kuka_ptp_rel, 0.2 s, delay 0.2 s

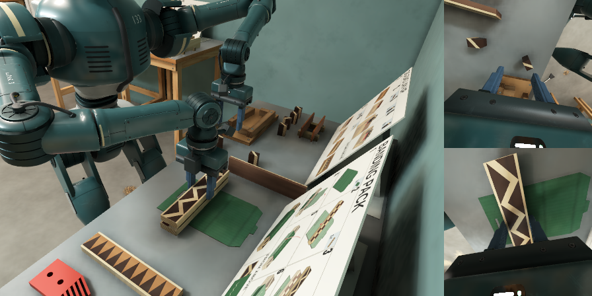R joints 79 19 -88 91 -101 89 -28, 459 -31 37, 1 0 -100, 98 18 1, 43. L joints 118 51 -124 128 -82 71 -9, 351 196 94, 0 0 -100, -99 -17 0, 58. Torso joints 384. Base. Camera 824 -413 500, -53 65 -54, 75 66 6

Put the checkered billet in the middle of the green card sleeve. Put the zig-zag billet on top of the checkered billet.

R: PTP_REL {A1 -0.22, A2 -0.03, A3 -0.15, A4 -0.26, A5 -0.19, A6 -0.25, A7 -0.19}
R: GRIP(34.2)
L: PTP_REL {A1 -0.02, A2 -0.03, A3 0.00, A4 -0.05, A5 0.02, A6 0.00, A7 -0.03}
